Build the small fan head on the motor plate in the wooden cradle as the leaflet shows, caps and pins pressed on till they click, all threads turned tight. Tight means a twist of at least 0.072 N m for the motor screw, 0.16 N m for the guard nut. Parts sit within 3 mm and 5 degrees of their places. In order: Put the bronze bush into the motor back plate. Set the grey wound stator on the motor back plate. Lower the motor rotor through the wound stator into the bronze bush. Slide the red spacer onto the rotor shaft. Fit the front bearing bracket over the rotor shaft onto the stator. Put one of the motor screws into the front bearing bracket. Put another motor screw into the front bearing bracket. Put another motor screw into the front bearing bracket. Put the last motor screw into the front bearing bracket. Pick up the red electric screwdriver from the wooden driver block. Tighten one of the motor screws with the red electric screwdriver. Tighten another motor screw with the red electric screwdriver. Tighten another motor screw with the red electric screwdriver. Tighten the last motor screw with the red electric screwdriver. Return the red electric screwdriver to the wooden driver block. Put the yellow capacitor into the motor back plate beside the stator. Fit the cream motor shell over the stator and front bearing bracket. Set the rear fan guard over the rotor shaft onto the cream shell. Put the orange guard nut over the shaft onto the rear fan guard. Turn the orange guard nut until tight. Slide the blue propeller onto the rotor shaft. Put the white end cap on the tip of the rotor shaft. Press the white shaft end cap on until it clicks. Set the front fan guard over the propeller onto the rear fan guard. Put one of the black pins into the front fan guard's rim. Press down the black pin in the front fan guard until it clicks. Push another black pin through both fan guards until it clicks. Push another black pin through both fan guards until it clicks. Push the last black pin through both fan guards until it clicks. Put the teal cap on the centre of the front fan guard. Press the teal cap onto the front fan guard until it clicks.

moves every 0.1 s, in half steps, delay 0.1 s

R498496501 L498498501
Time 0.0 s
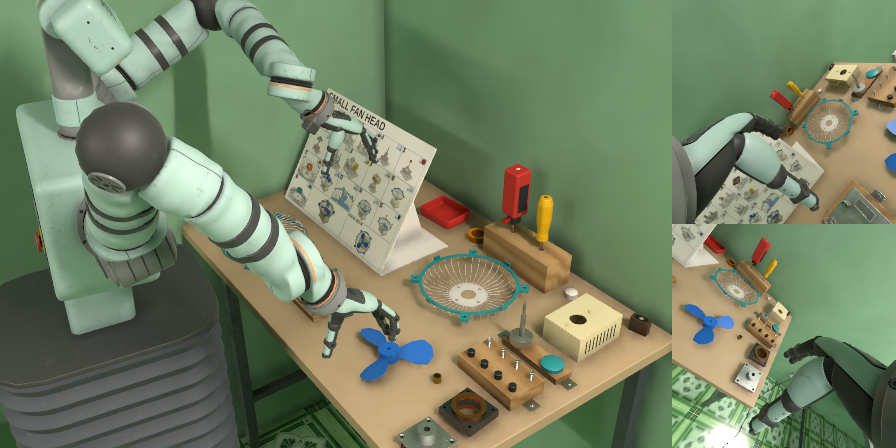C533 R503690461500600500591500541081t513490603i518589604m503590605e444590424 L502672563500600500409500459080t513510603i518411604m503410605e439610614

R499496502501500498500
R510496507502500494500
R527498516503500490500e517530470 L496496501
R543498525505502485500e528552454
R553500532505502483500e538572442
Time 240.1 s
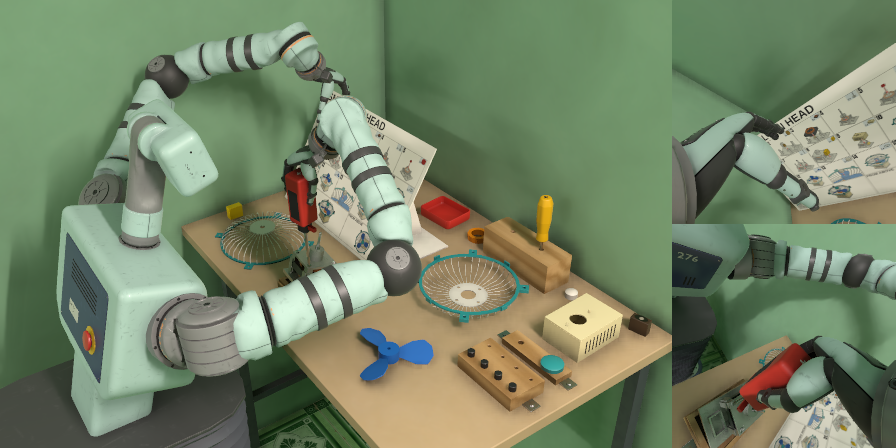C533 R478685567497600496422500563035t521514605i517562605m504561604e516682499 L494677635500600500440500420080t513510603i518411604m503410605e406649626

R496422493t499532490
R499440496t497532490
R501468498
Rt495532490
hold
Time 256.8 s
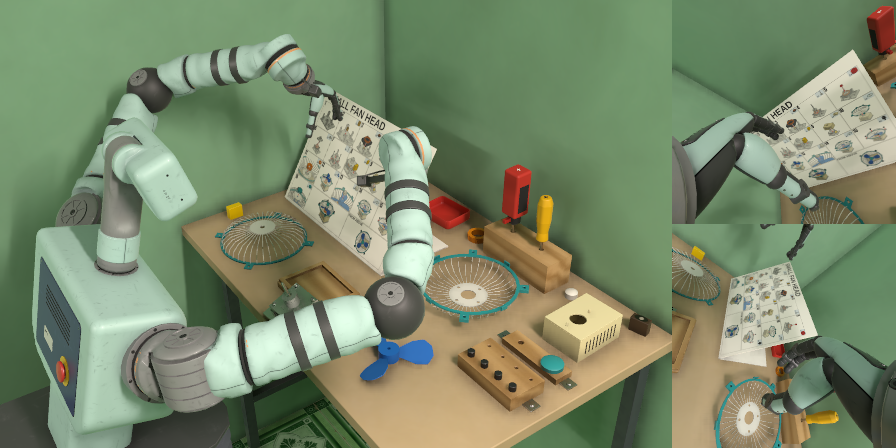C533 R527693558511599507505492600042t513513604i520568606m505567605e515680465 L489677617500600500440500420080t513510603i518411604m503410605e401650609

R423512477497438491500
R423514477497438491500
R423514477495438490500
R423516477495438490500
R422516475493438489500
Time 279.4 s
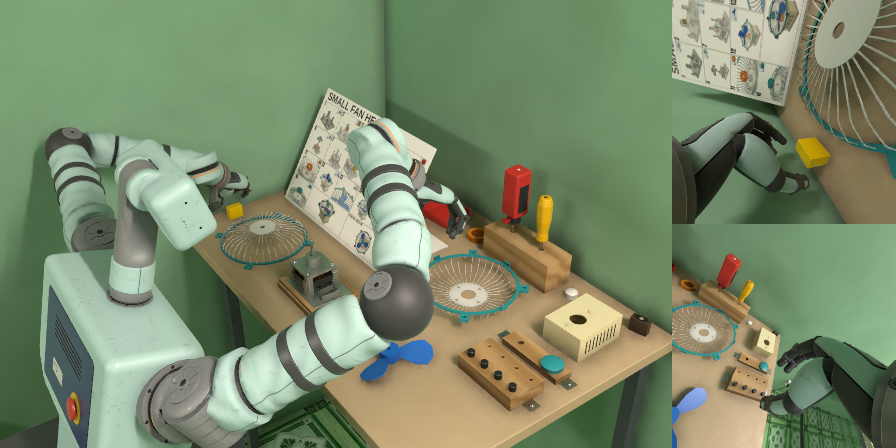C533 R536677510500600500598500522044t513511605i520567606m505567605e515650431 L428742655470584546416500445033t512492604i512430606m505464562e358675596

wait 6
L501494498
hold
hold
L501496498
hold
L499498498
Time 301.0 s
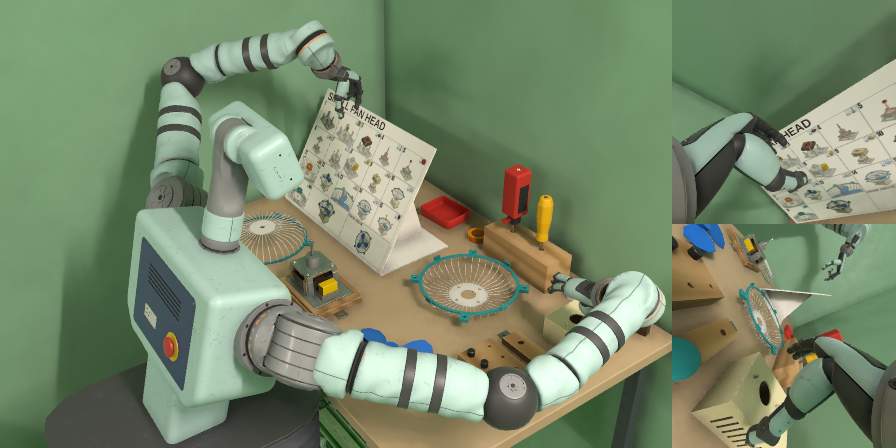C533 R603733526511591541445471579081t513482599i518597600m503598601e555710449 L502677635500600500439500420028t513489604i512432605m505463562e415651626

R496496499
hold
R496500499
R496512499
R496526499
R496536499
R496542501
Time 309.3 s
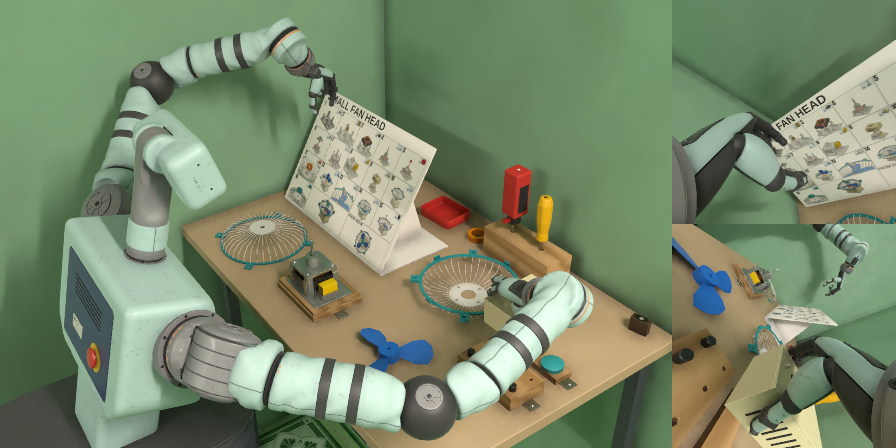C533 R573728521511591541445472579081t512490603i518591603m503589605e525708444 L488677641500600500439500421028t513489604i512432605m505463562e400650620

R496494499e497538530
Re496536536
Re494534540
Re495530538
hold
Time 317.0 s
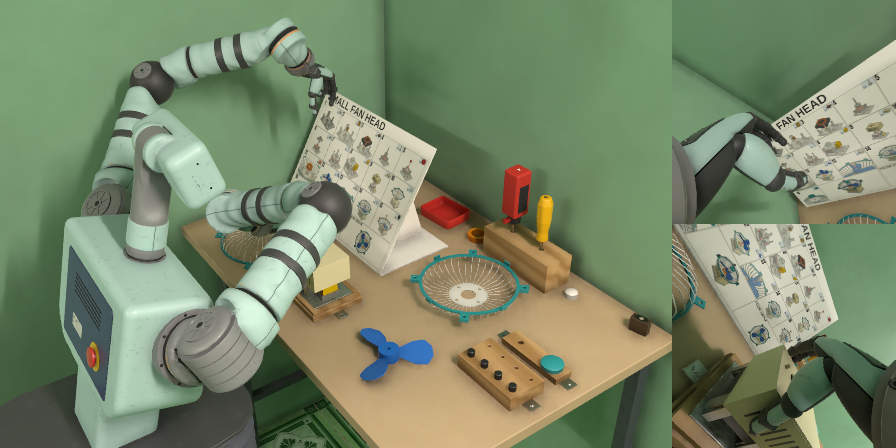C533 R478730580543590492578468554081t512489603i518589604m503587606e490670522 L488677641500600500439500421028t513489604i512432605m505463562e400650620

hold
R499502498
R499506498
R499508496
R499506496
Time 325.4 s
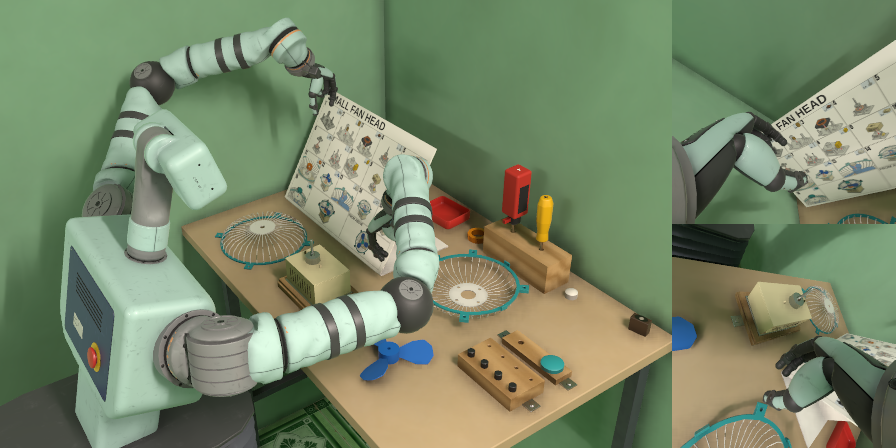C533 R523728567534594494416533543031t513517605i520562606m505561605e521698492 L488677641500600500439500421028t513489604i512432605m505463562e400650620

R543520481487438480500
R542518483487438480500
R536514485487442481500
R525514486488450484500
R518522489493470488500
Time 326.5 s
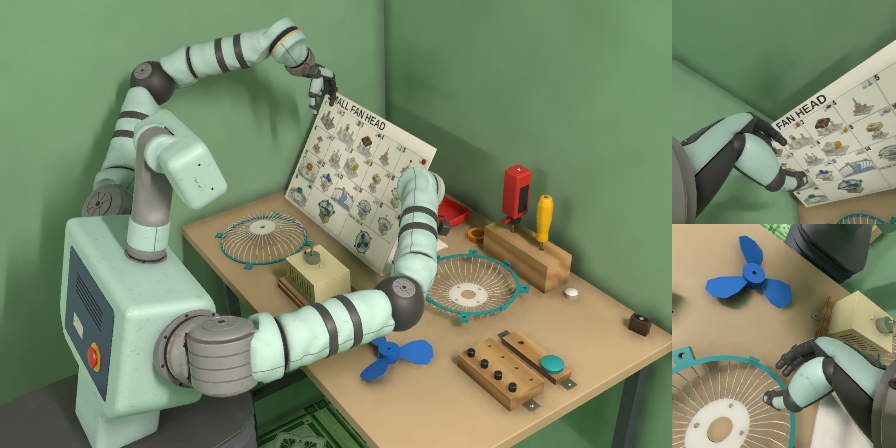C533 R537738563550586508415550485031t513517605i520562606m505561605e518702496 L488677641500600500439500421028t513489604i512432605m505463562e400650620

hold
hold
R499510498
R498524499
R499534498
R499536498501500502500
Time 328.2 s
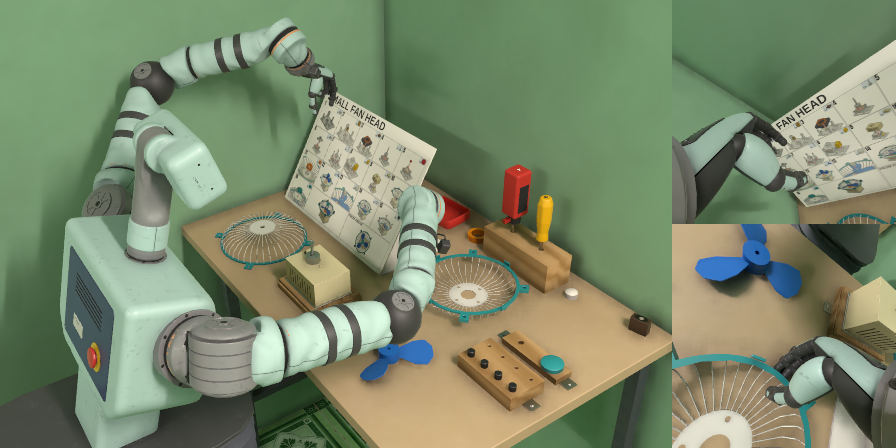C533 R536749563549587509414550485018t513524605i520555606m505555605e517709496 L488677641500600500439500421028t513489604i512432605m505463562e400650620

Rt500504500i500494500m500495500
Rt500505500i500494500m500495500
Rt500505500i500494500m500495500
Rt500505500i500493500m500495500
Rt500505500m500495500
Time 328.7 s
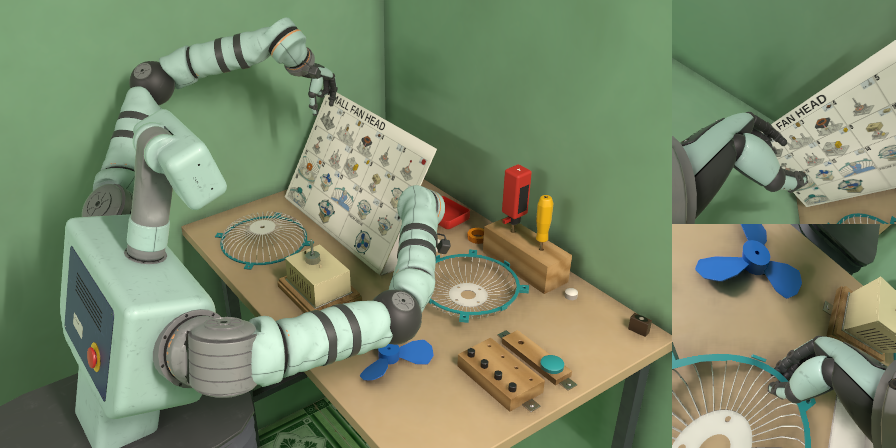C533 R536749563549587509414550485002t513531605i520545606m505547606e517709496 L488677641500600500439500421028t513489604i512432605m505463562e400650620

Rt499505500m500495500
Rt500506498i499496498m500497498
Rt502518492i497491496m499493495
Rt504528485i496487494m499488492
Rt504529484i495486493m499487492
R499496498i496485492m500487492
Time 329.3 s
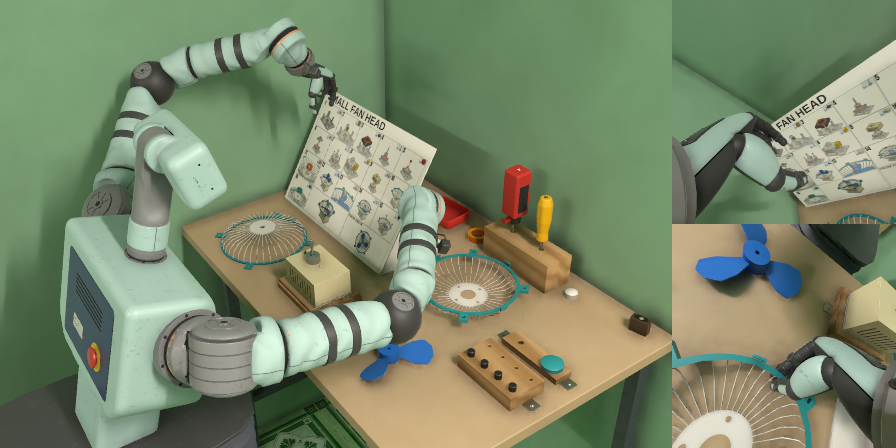C533 R537749563549587509414549485000t512534604i518543605m504544605e517709496 L488677641500600500439500421028t513489604i512432605m505463562e400650620

Ri497484492
Ri495486493
Ri495487494
hold
hold
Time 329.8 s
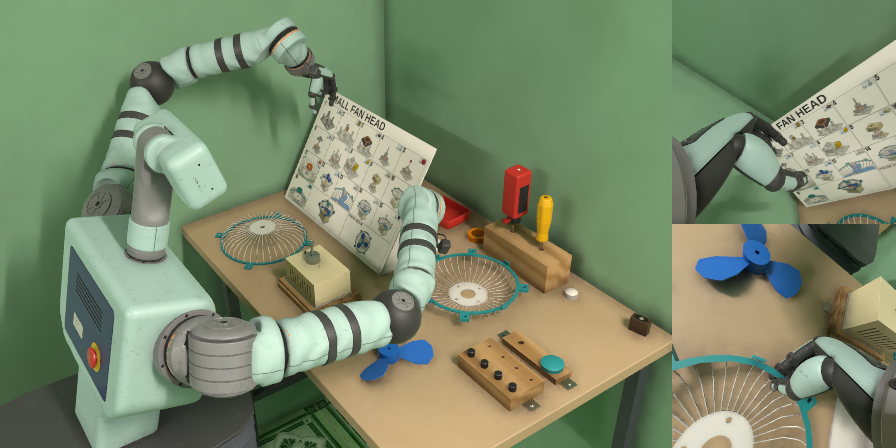C533 R537749563549587509414549485000t512534604i521541605m504544604e517709496 L488677641500600500439500421028t513489604i512432605m505463562e400650620

R494474492
R486452485
R467448471i495485492m500488493
R448450458e520486460
R427452443
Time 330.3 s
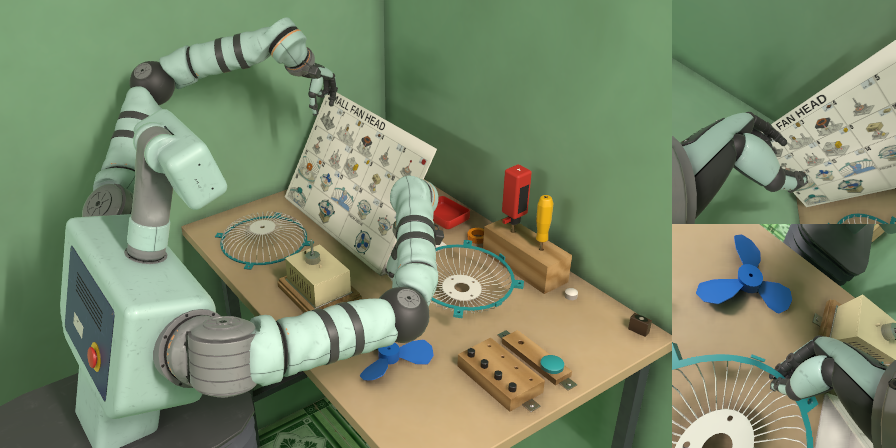C533 R531740559549587509415550485000t512534604i520541605m505544604e520705493 L488677641500600499439500421028t513489604i512432605m505463562e400650620

R412450437
R402446442t505529484i496487493m497489494
R397444453
R393442468
R391440482
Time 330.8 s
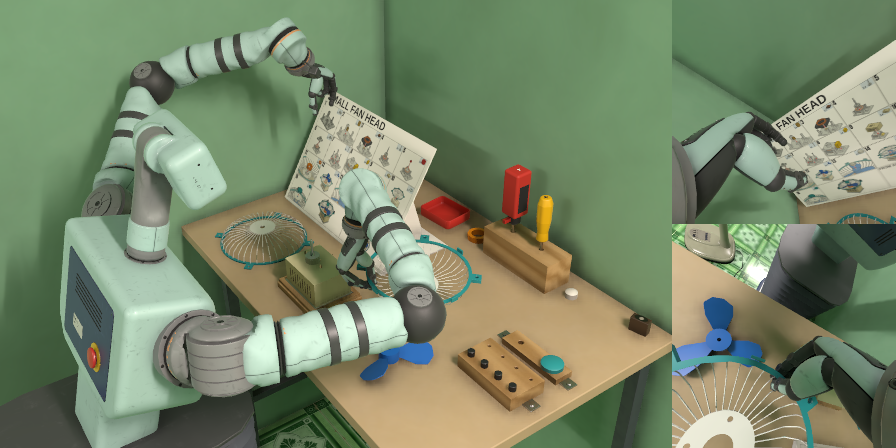C533 R506727545550586510415551485000t512534604i519542605m506543604e525695481 L488677641500600500439500421028t513489604i512432605m505463562e400650620

R391438501498502501500e480446548
R392438520
R394446540
R398456555499500502500
R402472571
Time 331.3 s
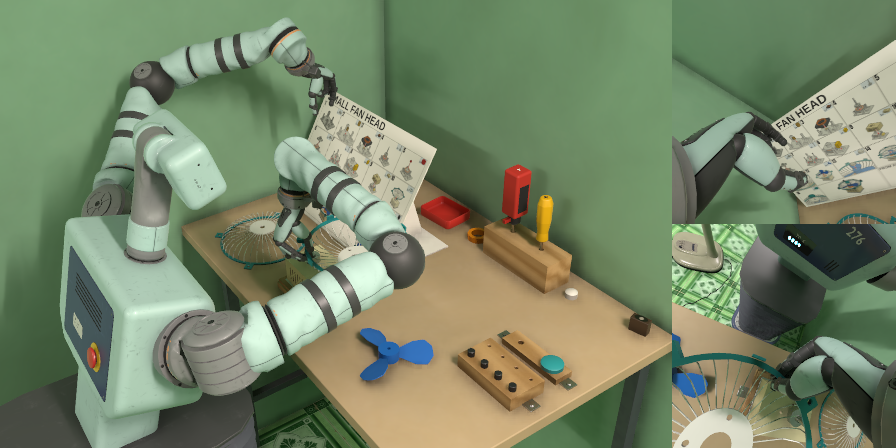C533 R475711552549587508415550485000t512534604i519542605m506543604e515676499 L488677641500600500439500421028t513489604i512432605m505463562e400650620

R410488580
R425496576e431508580
R443500565502500501500e440512562
R463512539
R482522518
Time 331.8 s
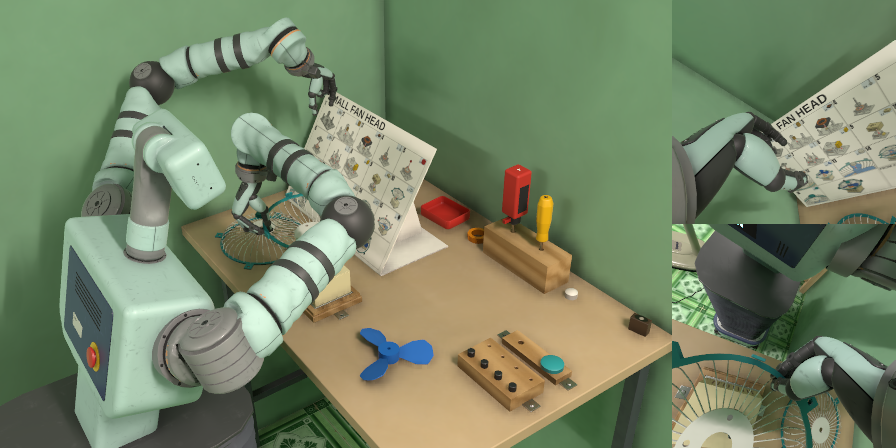C533 R457711571549587507414549485000t512534604i519542605m506543604e498676518 L488677641500600499439500421028t513489604i512432605m505463562e400650620

R494514507
hold
hold
R497496497
hold
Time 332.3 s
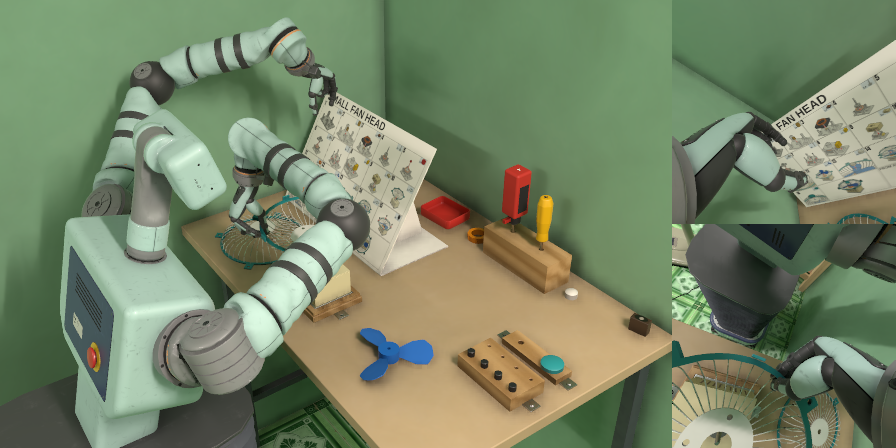C533 R456713572548587507414549485000t512534604i519542605m506543604e497677519 L488677641500600500439500421028t513489604i512432605m505463562e400650620

R499496498501500498500
hold
hold
R501508496495498494500t506529484i497485493
R501520496491494489500
R499530496
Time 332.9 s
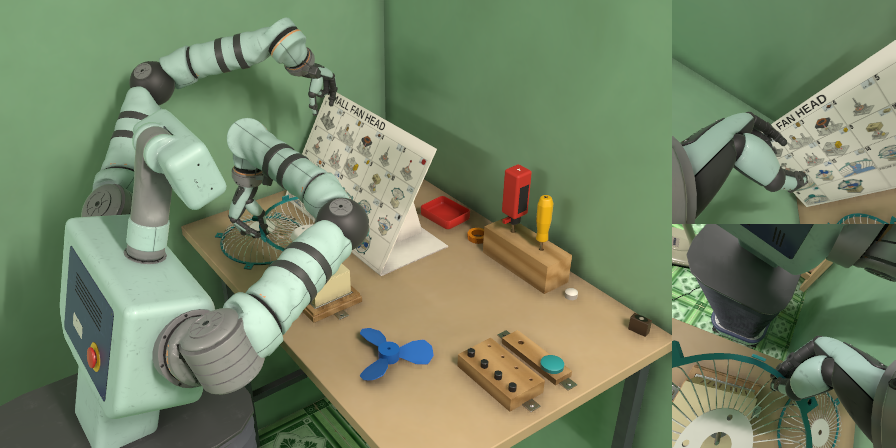C533 R456715572551586506416551483000t513534604i519542605m506543604e496677520 L488677641500600500439500421028t513489604i512432605m505463562e400650620

R499538498
R499536496
R499526496
R499512498501500498500
hold
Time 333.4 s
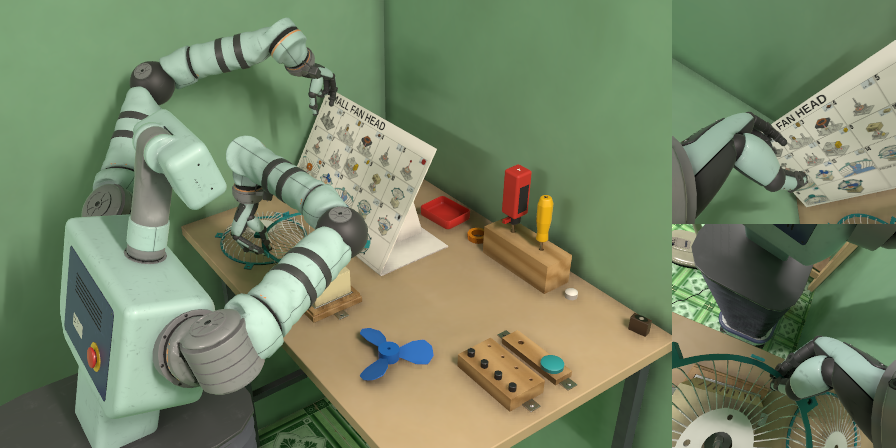C533 R456724572553585505417553481000t513534604i519542605m506543604e496683521 L488677641500600500439500421028t513489604i512432605m505463562e400650620

hold
hold
hold
hold
hold
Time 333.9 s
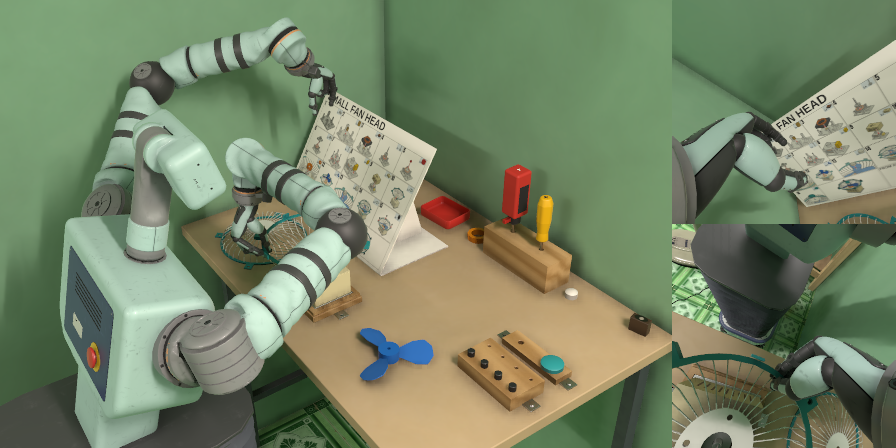C533 R456725572553585505417553481000t513534604i519542605m506543604e496683521 L488677641500600500439500421028t513489604i512432605m505463562e400650620

R499498498
R499502498
R499504498498502499500
R499504498
R499502498
R499500496
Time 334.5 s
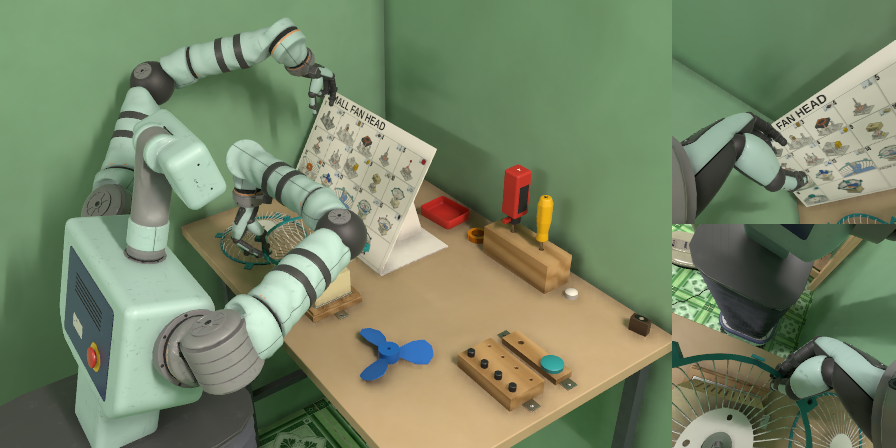C533 R456726572553585504417553481000t513534604i519542605m506543604e496684521 L488677641500600500439500421028t513489604i512432605m505463562e400650620

R499502496t506529483i496486493
R499504498
R499504498
R499502498i496488494
R499502496
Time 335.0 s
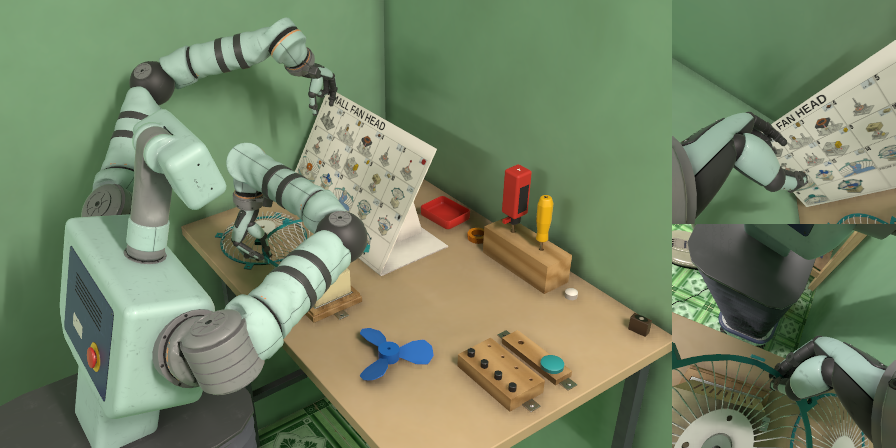C533 R456728572553585504417553481000t513534604i521542605m506543604e496685521 L488677641500600500439500421028t513489604i512432605m505463562e400650620

R501502496i496486494m498489495
R501502498t506529484i498483492
R499502498
R499502498i497485493m497487493
Ri496487494
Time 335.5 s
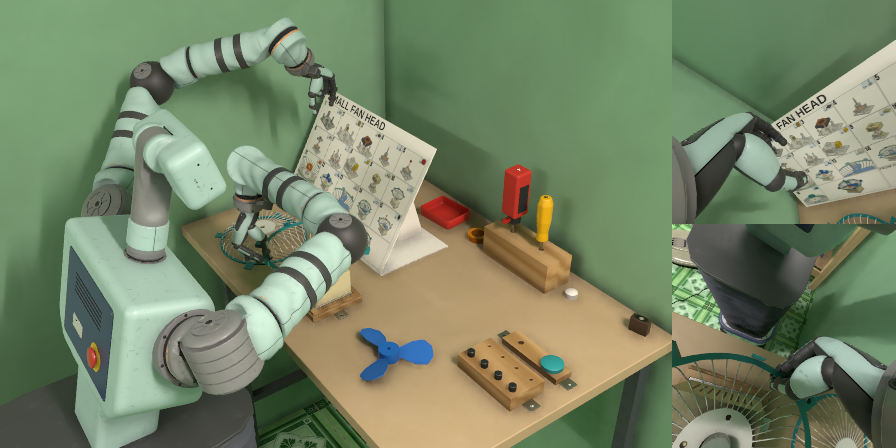C533 R456729572553585504417553481000t514534604i520542605m507543605e496686521 L488677641500600500439500421028t513489604i512432605m505463562e400650620

R501500496
Rt505530483m498489494
Ri495491495
R499496498i495492496
hold
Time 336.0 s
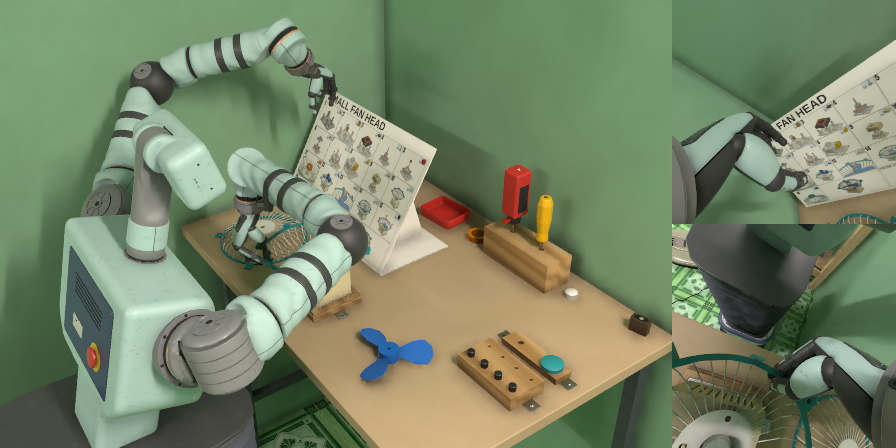C533 R456730572553585504417553481000t513534604i521542605m506543605e497687521 L488677641500600500439500421028t513489604i512432605m505463562e400650620

Ri496488494
hold
hold
Rt503516493i500493497m499494497
Rt501500500i503500500m500500501
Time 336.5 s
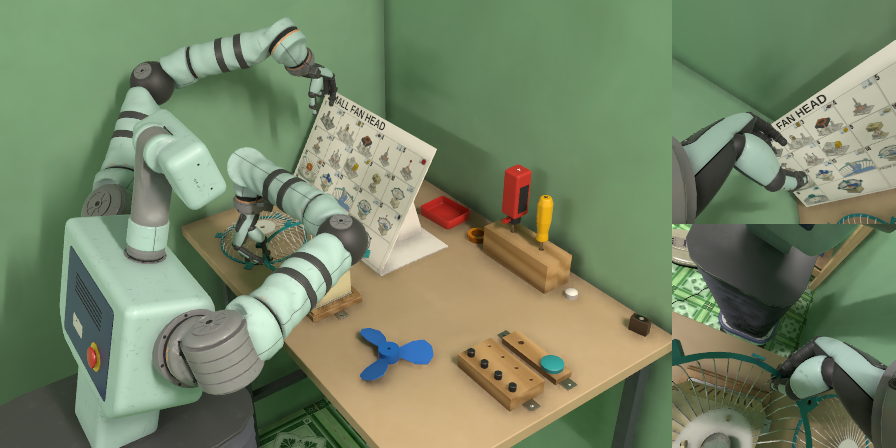C533 R456730572553585504417553481000t513534604i518542605m506543605e496687521 L488677641500600500439500421028t513489604i512432605m505463562e400650620

Rt500499500i502501500m500501500
Rt500499500i500502500m500502500
Rt500499499i500502500m500502499
Rt500498500i500503500m500503500
Rt500492500i500510500m500509500
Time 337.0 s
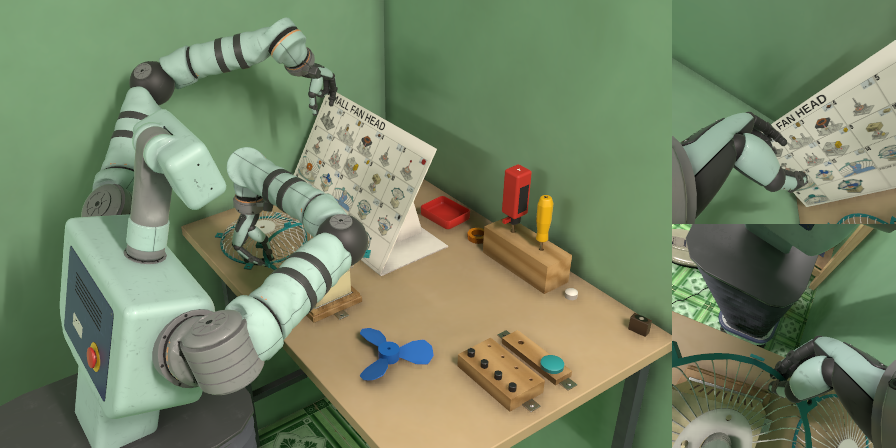C533 R456730572553585504417553481002t513531604i520544605m507546605e496687521 L488677641500600500439500421028t513489604i512432605m505463562e400650620

Rt500487500i500514500m499514500
Ri500514500m499513500
Ri500510500
hold
hold
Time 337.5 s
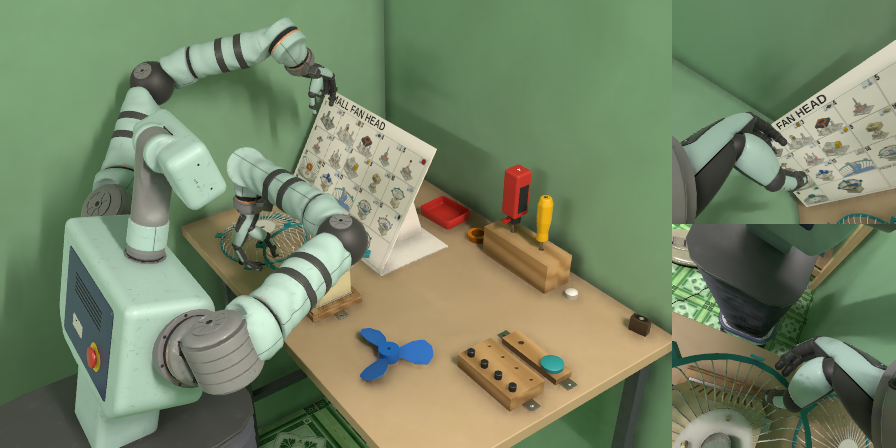C533 R456730572553585504417553481030t513518604i520561605m506561605e496687521 L488677641500600500439500421028t513489604i512432605m505463562e400650620

hold
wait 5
R499474498
R501450496
R504432493
R510426486t500497500i500503500m500504500
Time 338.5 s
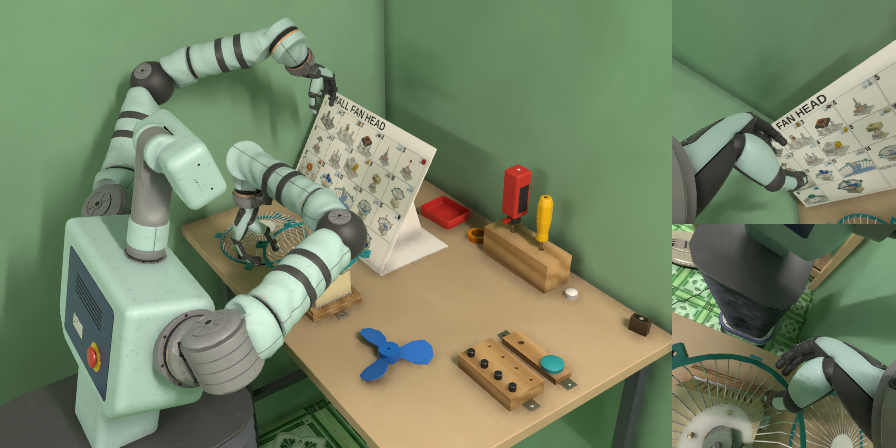C533 R457723572553585504417553481032t513517604i520562605m506561605e496680521 L488677641500600500439500421028t513489604i512432605m505463562e400650620

R526442476500508500500t500491500i500508500m500509500
R542466462500518500500t500486500i500513500m500514500
R566482446500524500500t500487500i500512500m500512500e558496444
R582492433500528500500e569504429
R589496424500530500500e571506415
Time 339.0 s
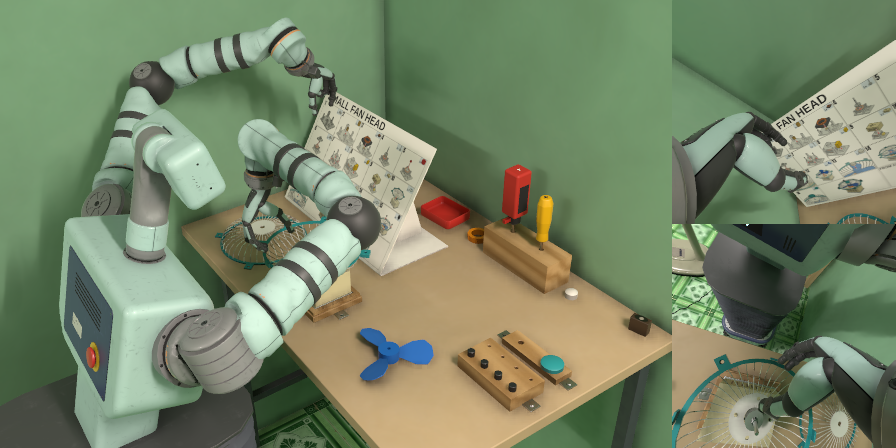C533 R469712562553585497415553493058t513504604i521575605m506575605e508674507 L488677641500600500439500421028t513489604i512432605m505463562e400650619

R592498421498532499500
R594498421498532499500
R594498421498532499500
R594498421498532499500
R592498421498532499500
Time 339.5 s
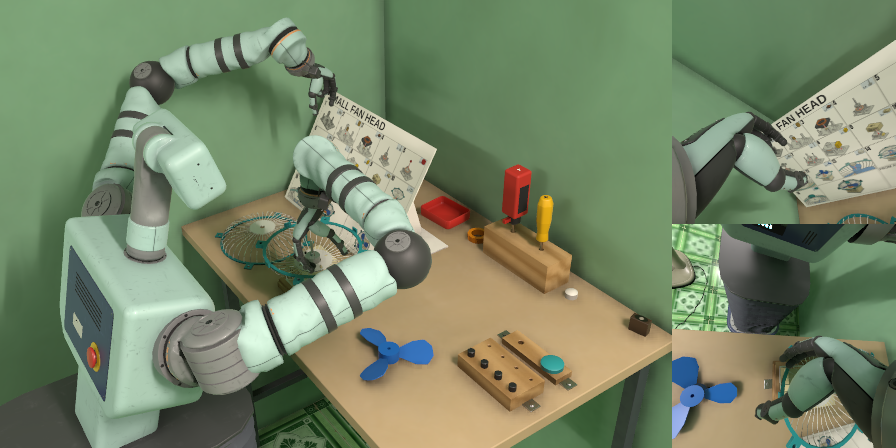C533 R494712541550585482417553518062t513502604i520577605m506577605e523674479 L488677641500600500439500421028t513489604i512432605m505463562e400650620

R589496424498532499500
R583496431498528499500
R561498447498520499500
R537498467498514499500
R517498484
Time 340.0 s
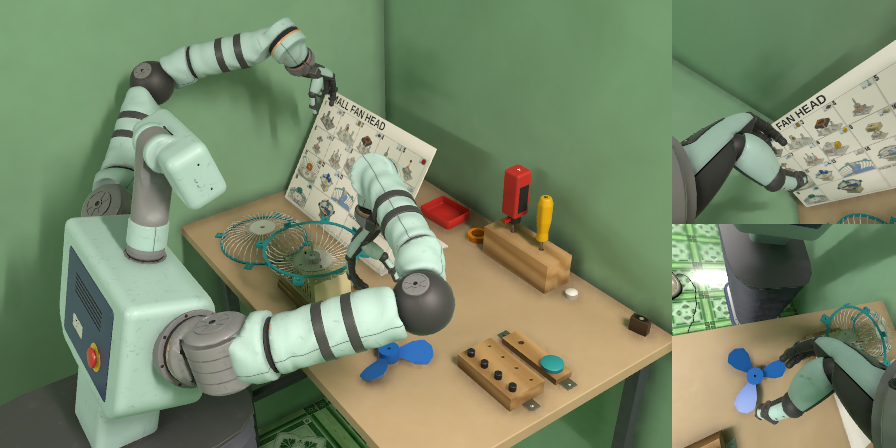C533 R515712523544585470424552538062t513502604i520577605m506577605e525674459 L488677641500600500439500421028t513489604i512432605m505463562e400650620

hold
hold
hold
hold
hold
hold
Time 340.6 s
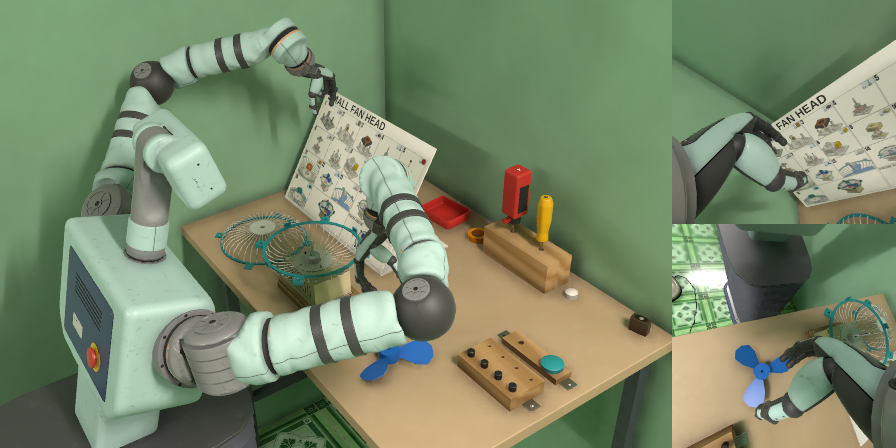C533 R516712522543585469424553539062t513502604i520577605m506577605e525674458 L488677641500600500439500421028t513489604i512432605m505463562e400650620

hold
hold
R498498499
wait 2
R498496499 L508496481
L522496461
L538496436
L549496419
L554498408
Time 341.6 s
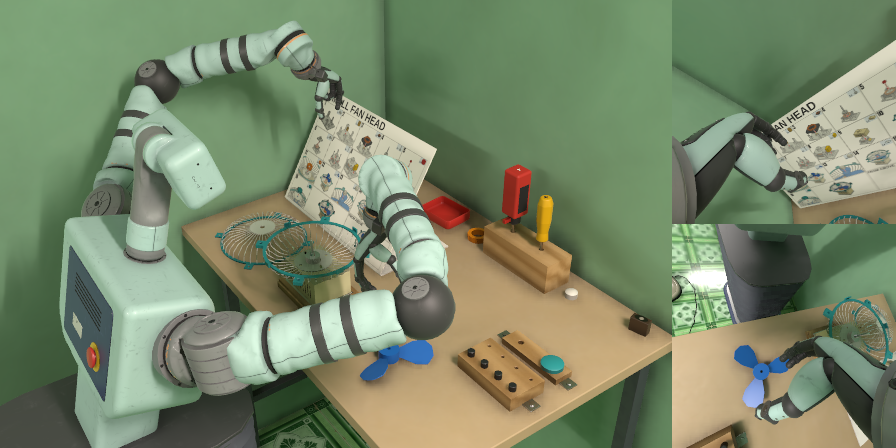C533 R516712522543585469425553539062t513502604i520577605m506577605e525674458 L494676631500600500439500421028t513489604i512432605m505463562e408648616

R499498498 L557498404
L557496404
L554496408
L551498411
L547498420501500498500
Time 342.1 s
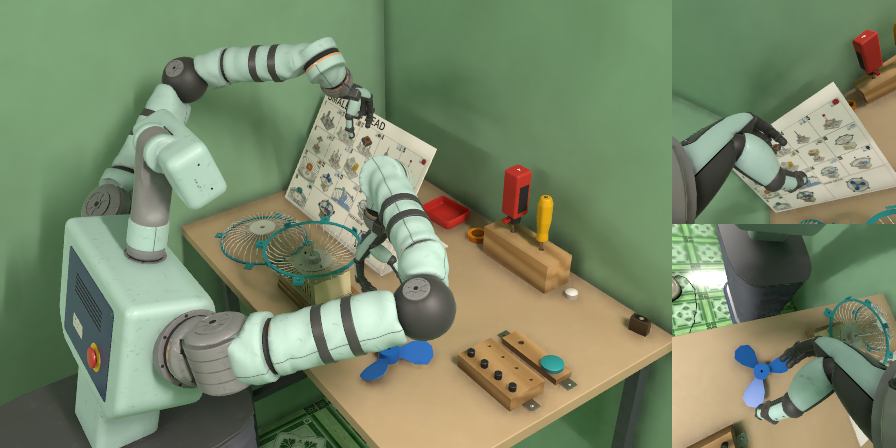C533 R516712522543585469424553539062t513502604i520577605m506577605e525674458 L509676608500600500439500420028t513489604i512432605m505463562e422644606

L533496443
L518496466
L506498485
L499498498
hold
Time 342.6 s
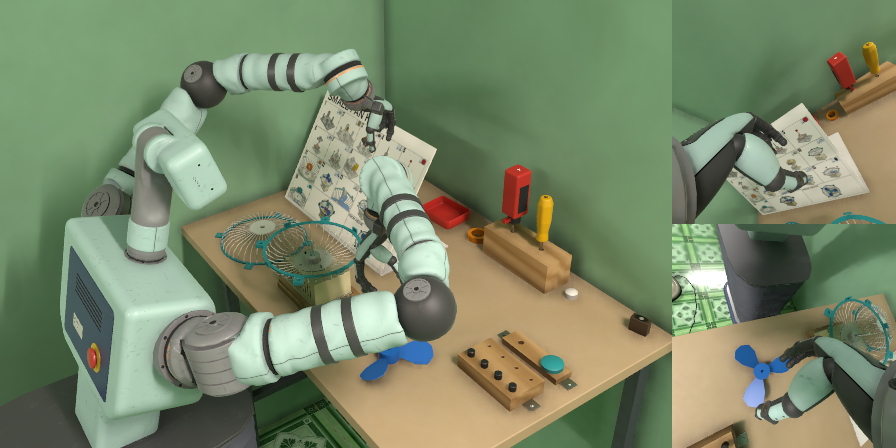C533 R516712522543585469424553539062t513502604i520577605m506577605e525674458 L518676594500600500440500420028t513489604i512432605m505463562e431643597

hold
hold
hold
L496496501
L495496503
hold
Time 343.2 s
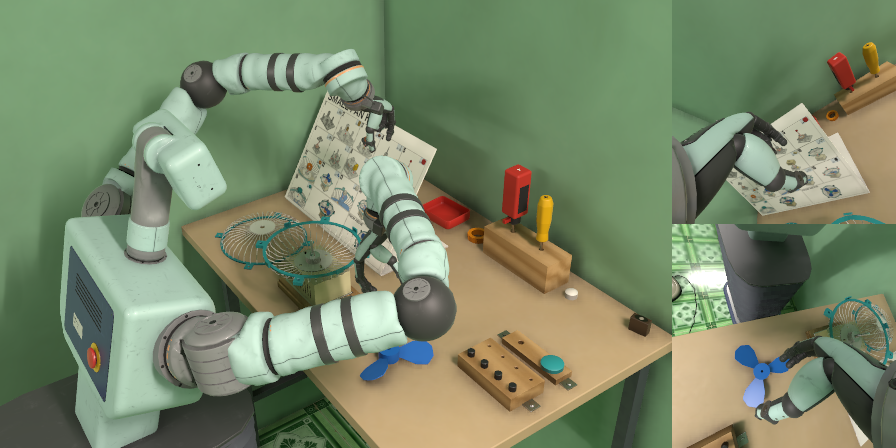C533 R516712522543585469424553539062t513502604i520577605m506577605e525674458 L517676594500600500439500420028t513489604i512432605m505463562e431643598

hold
hold
B502503500
B509511500
B518523500
B526533500
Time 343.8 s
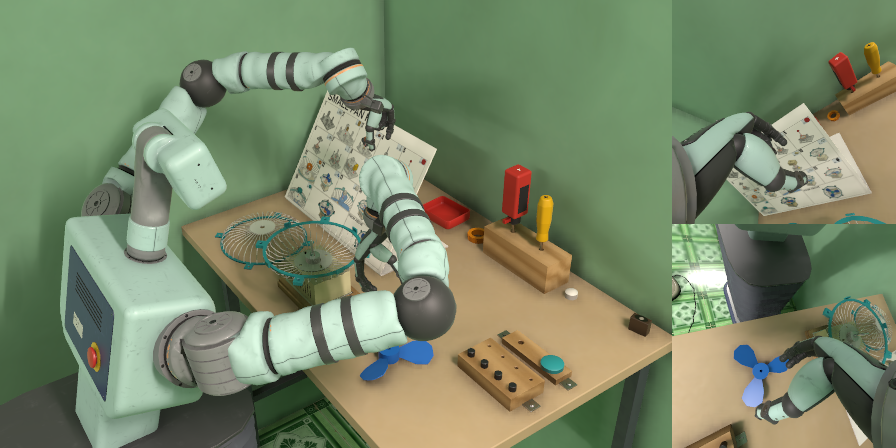C533 R517712525543585470425553539062t513502604i520577605m506577605e526674465 L517676597500600501439501420028t513489604i512432605m505463562e432644604

B532540499
B534544499
B534545500
B532541500
B527535500
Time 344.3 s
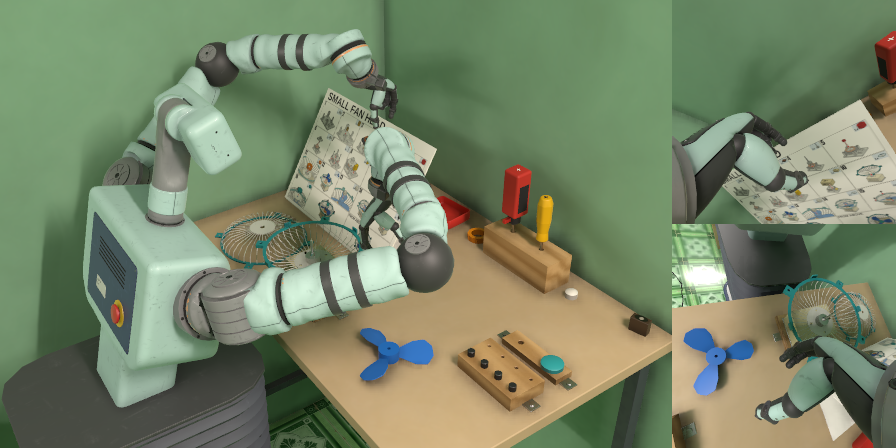C533 R519712553543585469424553539062t513502604i520577605m506577605e528674488 L520677625500600500439500420028t513489604i512432605m505463562e434643628

B519525500
B510513500
hold
hold
hold
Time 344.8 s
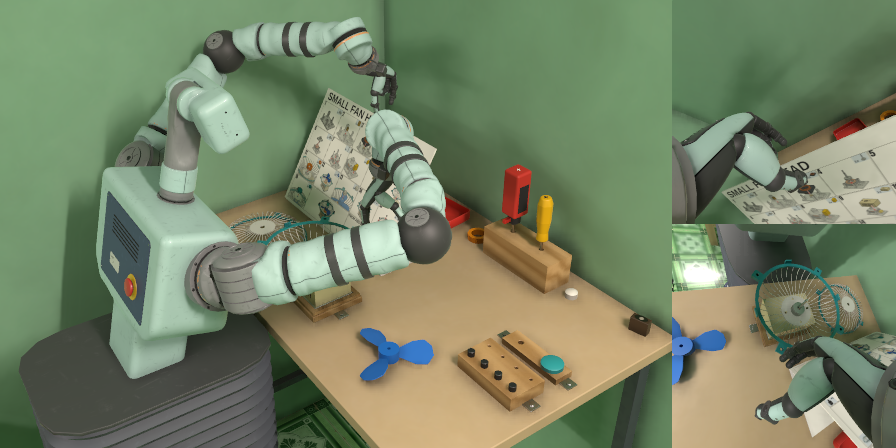C533 R520712567543584469425553539062t513502604i520577605m506577605e529674502 L521677639500600500439500421028t513489604i512432605m505463562e435643642

hold
hold
hold
hold
hold
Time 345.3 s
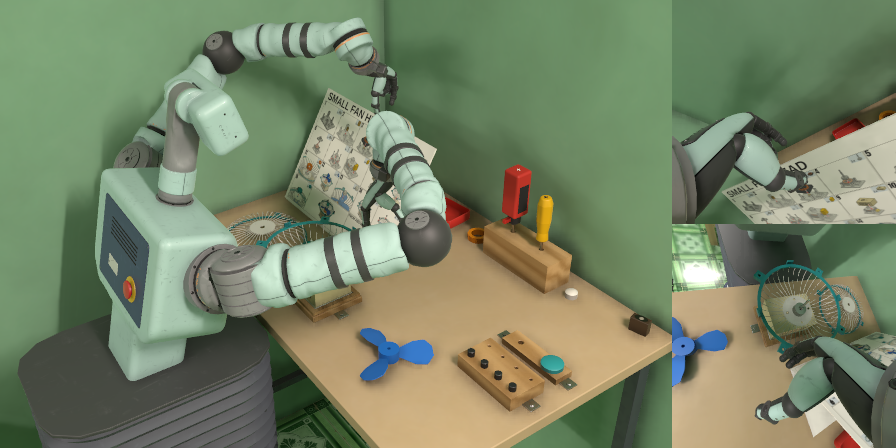C533 R520712566543585469424553539062t513502604i520577605m506577605e529674502 L522677639500600500439500421028t513489604i512432605m505463562e435643642

hold
R502498501
R521498500504506499500
R546498501508512500500
R577500502515520500500
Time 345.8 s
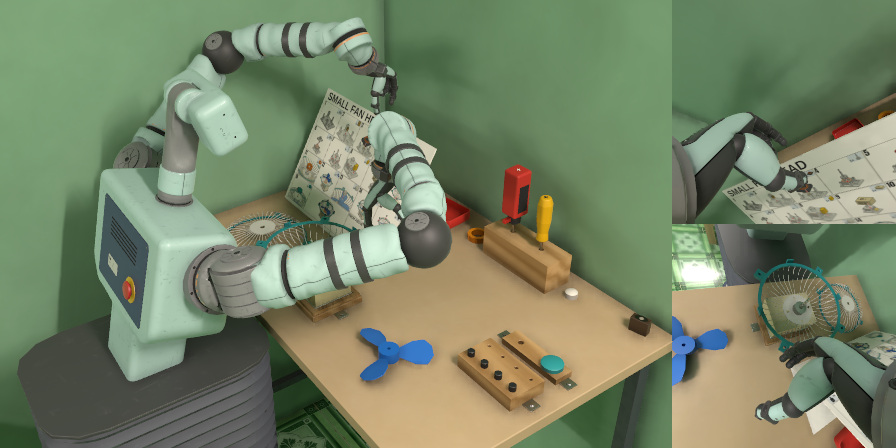C533 R524712566542585469426552542062t513502604i520577605m506577605e529675500 L521676638500600500439500421028t513489604i512432605m505463562e435643642

R601500505519526499500
R613500512523530499500
R614502525525534499500
R608502542528538498500
R599502560530538498500
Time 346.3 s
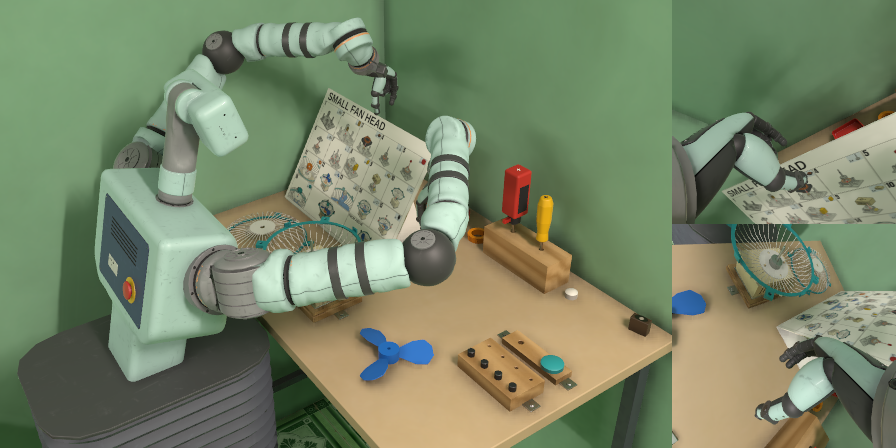C533 R552713571533591476441539571062t513502604i520577605m506577605e531683502 L521676638500600500439500421028t513489604i512432605m505463562e435643642

R581502578530538498500
R564504594530540496500
R546502605528540496500
R532502612528536496500
R518502609526532495500
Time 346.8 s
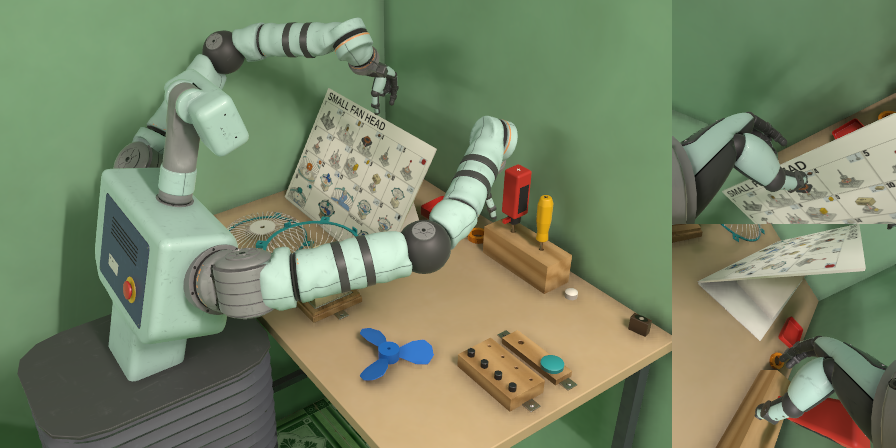C533 R572715595525596490472517594062t513502604i520577605m506577605e529687523 L521676638500600500439500421028t513489604i512432605m505463562e435643642

R505506602522530496500
R499522581518522497500
R497540560513514498500
R497562539509510497500
R495580526507506498500
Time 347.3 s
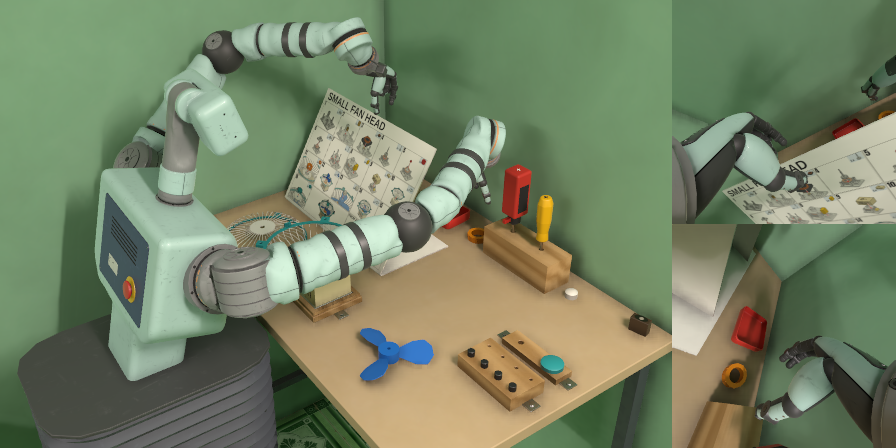C533 R574723618525597500493502600062t513502604i520577605m506577605e524693537 L521676638500600500439500421028t513489604i512432605m505463562e435643642

R494586515
R494580505502502499500
R494560498
R494536498
R494516498
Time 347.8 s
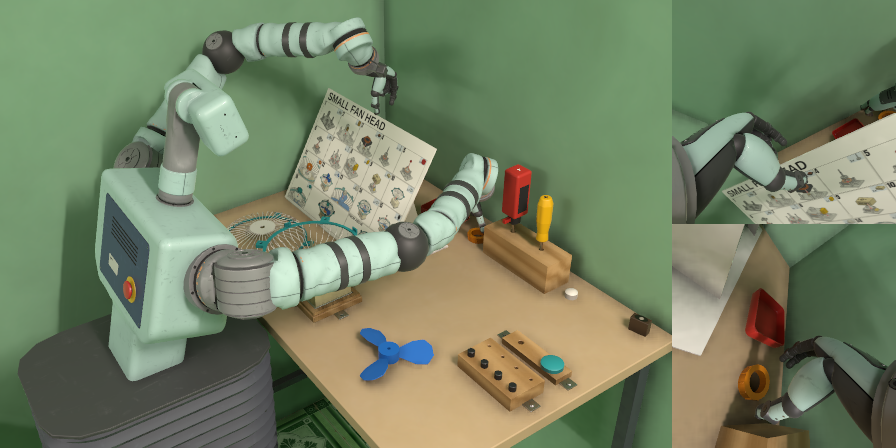C533 R574743621525597501496500600062t513502604i520577605m506577605e524702537 L521676638500600500439500421028t513489604i512432605m505463562e435643642

hold
R495496496
hold
hold
hold
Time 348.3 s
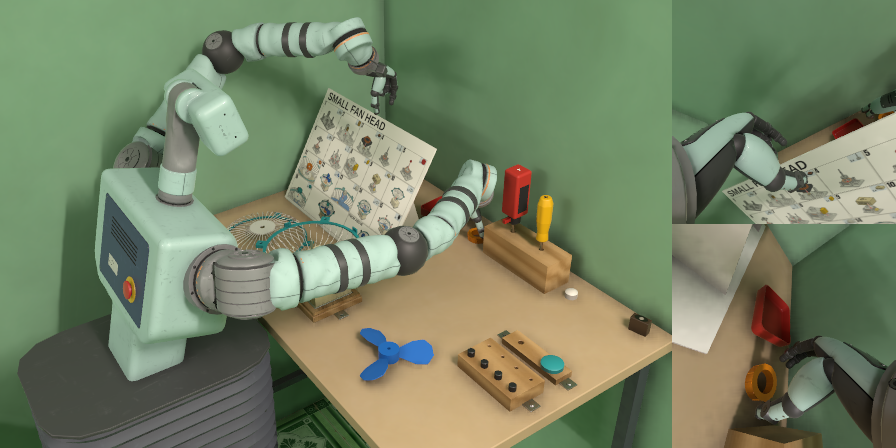C533 R574745621526597501496500600062t513502604i520577605m506577605e523704537 L521676638500600500439500421028t513489604i512432605m505463562e435643642

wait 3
R495496496e498492506
Re498492506
R495494496
hold
hold
